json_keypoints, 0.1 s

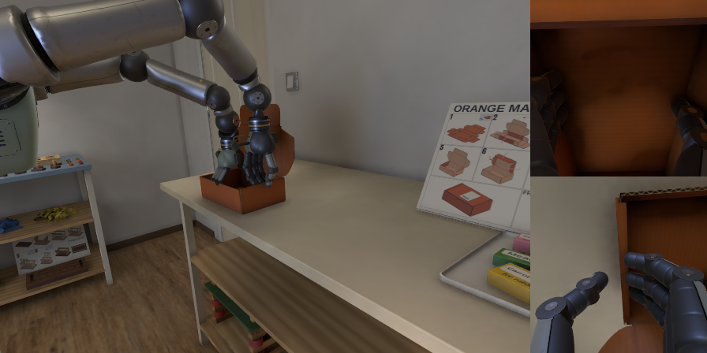R 630 -130 85, 1 2 -100, -6 100 2, 18, tips 0 -21 145, 23 15 143, 0 14 143, -23 19 147. L 624 37 19, 0 -1 -100, 100 -6 0, 119, tips 0 69 145, 23 -68 146, 0 -68 146, -23 -67 147. Base. Camera 127 -892 326, 54 81 -24, 82 -57 -7
{"right": {"points": [629.0, -133.3, 204.9, 631.3, -149.3, 84.6, 629.1, -111.6, 85.4], "thumb": [0.0, -20.9, 145.1], "index": [23.0, 14.8, 143.0], "middle": [0.0, 14.5, 143.3], "ring": [-23.0, 18.9, 146.7]}, "left": {"points": [623.6, 37.8, 139.1, 693.3, 32.7, 19.2, 554.1, 40.8, 19.0], "thumb": [0.0, 69.4, 145.0], "index": [23.0, -68.0, 146.0], "middle": [0.0, -67.7, 146.5], "ring": [-23.0, -67.2, 147.1]}, "base": [0.0, 0.0, 0.000]}

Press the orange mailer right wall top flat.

{"right": {"points": [628.6, -135.6, 185.3, 631.1, -158.9, 65.3, 628.5, -112.0, 65.3], "thumb": [0.0, -20.8, 145.2], "index": [23.0, 22.4, 148.6], "middle": [0.0, 24.0, 148.8], "ring": [-23.0, 19.3, 146.6]}, "left": {"points": [623.3, 37.8, 137.2, 696.9, 32.7, 17.8, 551.6, 41.9, 16.6], "thumb": [0.0, 78.7, 141.0], "index": [23.0, -67.5, 146.8], "middle": [0.0, -67.5, 146.9], "ring": [-23.0, -82.1, 141.1]}}
